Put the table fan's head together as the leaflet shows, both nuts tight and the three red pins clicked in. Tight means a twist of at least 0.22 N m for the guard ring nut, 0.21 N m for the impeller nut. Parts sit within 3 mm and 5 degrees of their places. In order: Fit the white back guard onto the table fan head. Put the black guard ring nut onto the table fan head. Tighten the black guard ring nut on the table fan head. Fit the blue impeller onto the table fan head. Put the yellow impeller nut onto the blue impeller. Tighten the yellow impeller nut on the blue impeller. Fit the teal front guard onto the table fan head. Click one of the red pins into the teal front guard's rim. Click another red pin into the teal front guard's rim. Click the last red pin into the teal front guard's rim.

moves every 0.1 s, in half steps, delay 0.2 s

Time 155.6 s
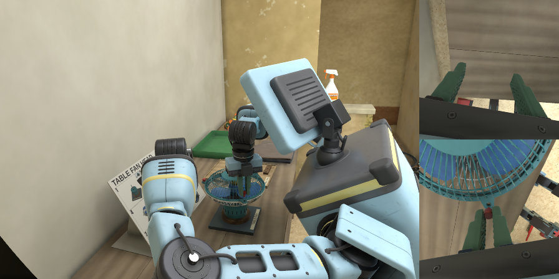C520 R522630470500600500598500519012e564574534 L475621414500600500544500590066e486590342

R501500503
R501504503
R500508500e503496499
R500510500
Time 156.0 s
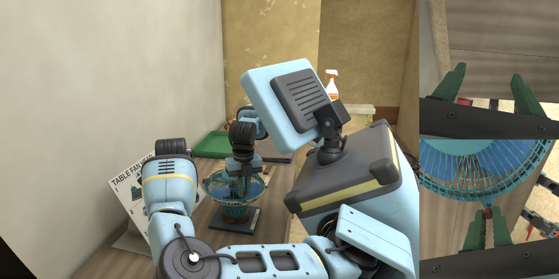C520 R522630470500600500598500519012e565574534 L475621414500600500544500590066e487590342

R500508500
R500508500
R500510500
R500510500
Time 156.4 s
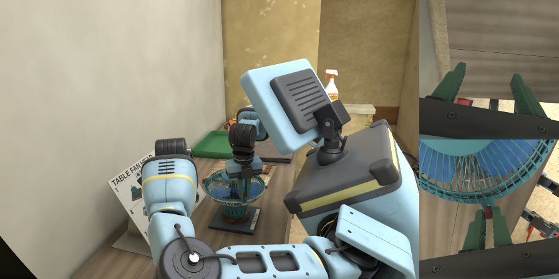C520 R522632470500600500598500519012e565574534 L475621414500600500544500590066e486591342

R500508500
R500508500
R500508500
R500508500
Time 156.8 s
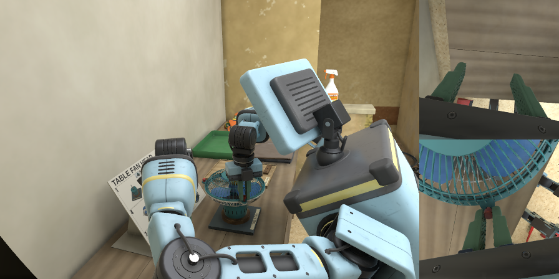C520 R522634470500600500598500519012e564575534 L475621414500600500544500590066e486591342

hold
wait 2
R500504500
R500508500
R500512500
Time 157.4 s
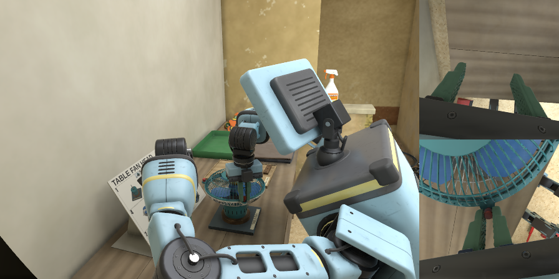C520 R522635470500600500598500519012e564575534 L475621414500600500544500590066e487591342

hold
R500510500
R500512500
hold
R500512500
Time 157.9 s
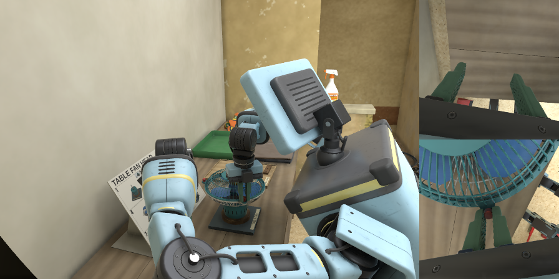C520 R522635470500600500598500519012e564575534 L475621414500600500544500590066e487591342

hold
R500512500
hold
hold
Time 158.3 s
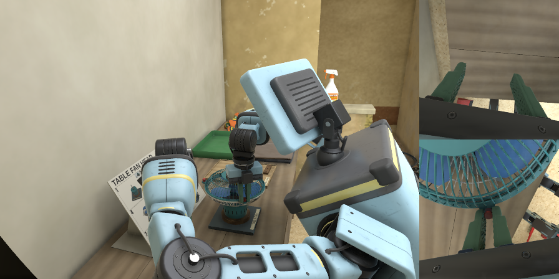C520 R522636470500600500598500519012e564576534 L475621414500600500544500590066e486591342

R500498500
hold
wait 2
R500498500500500500515
R500498500500500500513
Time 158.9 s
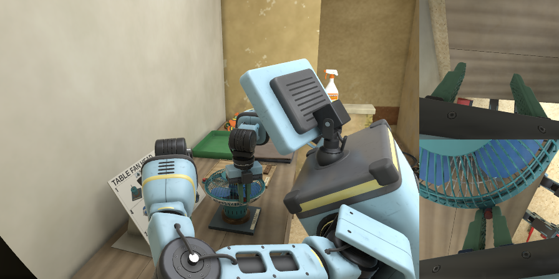C520 R522636470500600500598500519012e564576534 L475621414500600500544500590066e486591342

hold
hold
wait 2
R502476501
R506452505
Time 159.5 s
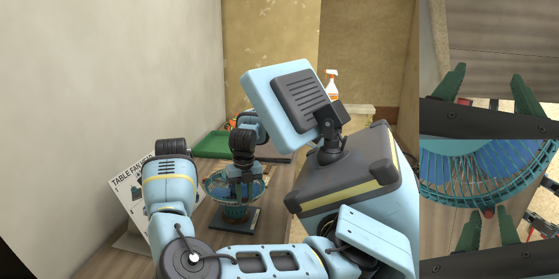C520 R522636470500600500598500519025e564576534 L475621414500600500544500590066e487591342

R517440515
R530436525
R542442537
R553450547
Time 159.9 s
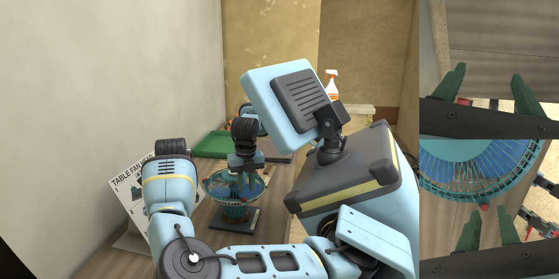C520 R526624473500600500598500519025e569571536 L475621414500600500544500590066e486591342

R555458548e553502542
R550464543e542512537
R539472534
R527480523
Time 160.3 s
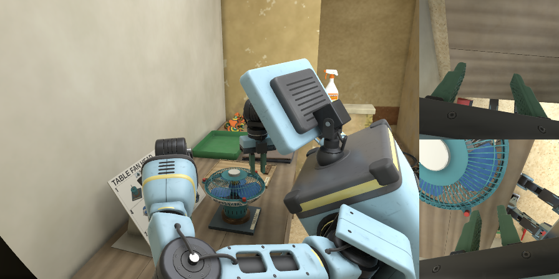C520 R537614482500600500598500519025e581571545 L475621414500600500544500590066e487591342

R514488513
R505496504
hold
hold
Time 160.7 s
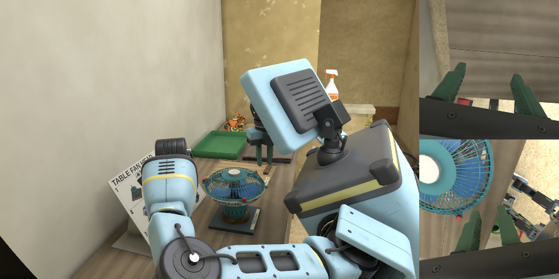C520 R541611486500600500598500519025e585571547 L475621414500600500544500590066e487591342

hold
hold
hold
hold
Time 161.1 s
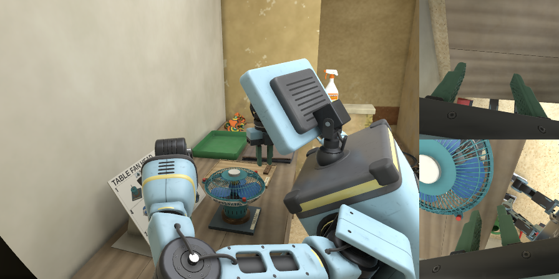C520 R541611486500600500598500519025e585571547 L475621414500600500544500590066e486591342

hold
hold
hold
hold
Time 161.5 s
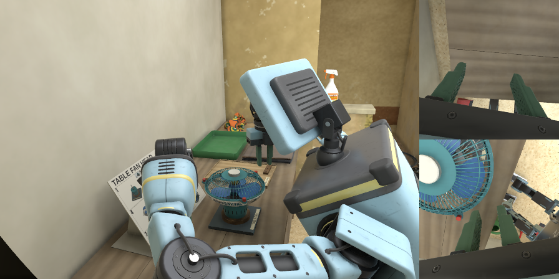C520 R541611486500600500598500519025e585571547 L475621414500600500544500590066e486591342

done
